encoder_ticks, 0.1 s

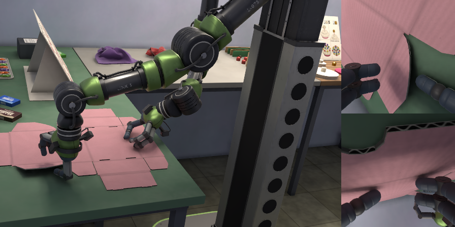R joints -57 -8 85 -55 -85 -8, 427 16 11, 76 20 -62, -13 98 16, 43, tips 0 -31 127, 12 30 130, -12 28 130. L joints -2 38 36 -3 -75 -66, 685 126 21, 22 -56 -80, -30 74 -60, 45, tips 0 32 130, 12 -31 131, -12 -31 131. Torso joints 688. Base. Camera 855 1196 650, -40 -83 -38, -92 38 13
1396,1959,3014,1423,1080,1961,43,0,-31,127,12,30,130,-12,28,130,2024,2476,2455,2018,1199,1302,45,0,32,130,12,-31,131,-12,-31,131,688,0,0,2048

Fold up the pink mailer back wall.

1397,1960,2998,1434,1095,1975,42,0,-30,129,12,28,130,-12,29,130,2015,2481,2446,2022,1206,1288,45,0,31,129,12,-30,131,-12,-30,131,687,0,0,2048
